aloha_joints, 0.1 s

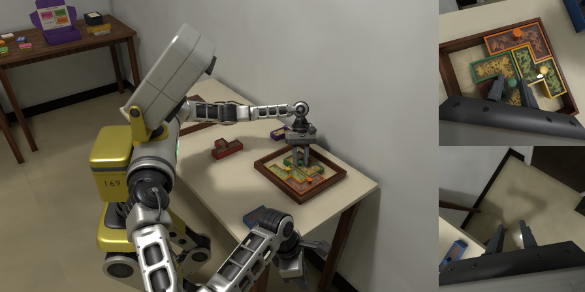R joints 61 75 -53 124 -111 88 56, 430 -329 148, 40 -8 -91, -20 -98 0, 33. L joints 59 32 -40 60 -101 94 -73, 563 221 54, 1 -49 -87, -100 -2 0, 33. Torso joints 341. Base. Camera 208 -778 917, 3 79 -61, 100 -4 -1
[1.023, 0.552, -0.692, 1.042, -1.763, 1.633, -1.277, 0.30, 1.065, 1.303, -0.920, 2.165, -1.945, 1.543, 0.984, 0.30, 0.341, 0.000, 0.000, 0.000]

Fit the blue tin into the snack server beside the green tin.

[1.031, 0.554, -0.691, 1.049, -1.760, 1.643, -1.269, 0.30, 1.065, 1.303, -0.920, 2.165, -1.945, 1.542, 0.984, 0.30, 0.341, 0.000, 0.000, 0.000]
